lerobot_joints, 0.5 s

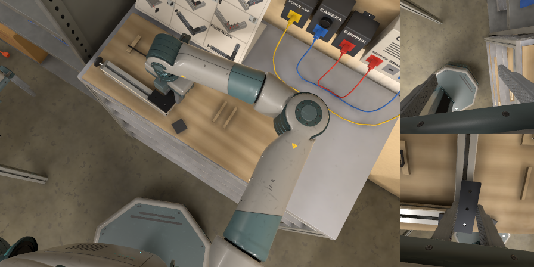R joints 90 24 -86 102 -89 94 -72, 577 -58 924, -1 0 -100, -49 -87 1, 37. L joints 90 64 -62 131 -71 111 -45, 422 332 1040, 0 0 -100, 91 -42 0, 128. Torso joints 643. Base. Camera 240 -182 1867, 24 2 -97, 15 -99 1
{"right_j1.pos": 90.3, "right_j2.pos": 23.7, "right_j3.pos": -86.2, "right_j4.pos": 102.0, "right_j5.pos": -88.5, "right_j6.pos": 93.9, "right_j7.pos": -71.9, "right_grip.pos": 29, "left_j1.pos": 89.7, "left_j2.pos": 64.2, "left_j3.pos": -62.1, "left_j4.pos": 131.0, "left_j5.pos": -71.2, "left_j6.pos": 110.7, "left_j7.pos": -45.0, "left_grip.pos": 100, "t1.pos": 643.1, "forward.pos": 0.0, "left.pos": 0.0, "turn_left.pos": 0.0}

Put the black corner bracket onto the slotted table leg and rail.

{"right_j1.pos": 89.4, "right_j2.pos": 22.4, "right_j3.pos": -86.6, "right_j4.pos": 100.7, "right_j5.pos": -89.8, "right_j6.pos": 93.0, "right_j7.pos": -75.2, "right_grip.pos": 0, "left_j1.pos": 89.7, "left_j2.pos": 64.2, "left_j3.pos": -62.1, "left_j4.pos": 130.9, "left_j5.pos": -71.2, "left_j6.pos": 110.6, "left_j7.pos": -45.0, "left_grip.pos": 100, "t1.pos": 643.2, "forward.pos": -0.2, "left.pos": 0.2, "turn_left.pos": 0.0}
